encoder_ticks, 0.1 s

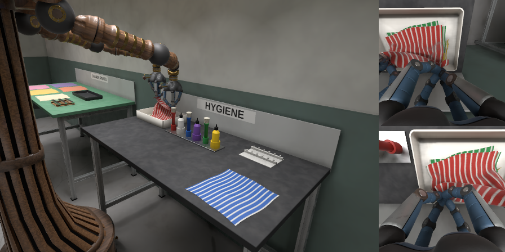R joints 12 72 -89 56 75 -81 0, 826 -28 121, -1 0 -100, 71 71 -1, 12, tips 0 -8 176, 15 -1 170, 2 23 173, 3 4 175. L joints 26 78 -95 67 81 -80 -3, 827 157 161, 0 0 -100, -70 71 0, 0, tips 0 -2 178, 14 -1 169, 3 -14 170, -9 -9 183. Torso joints 463. Base. Camera -206 -1243 529, 66 67 -33, 72 -70 2
2183,2870,1034,2681,2901,1128,2047,12,0,-8,176,15,-1,170,2,23,173,3,4,175,2347,2933,966,2808,2964,1134,2008,0,0,-2,178,14,-1,169,3,-14,170,-9,-9,183,463,0,0,2048

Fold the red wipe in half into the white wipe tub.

2158,2864,1040,2625,2898,1145,2017,0,0,16,158,-5,0,156,0,-6,154,36,0,144,2327,2924,970,2762,2958,1145,1986,0,0,-32,156,-4,0,157,0,5,156,45,0,140,463,0,0,2048
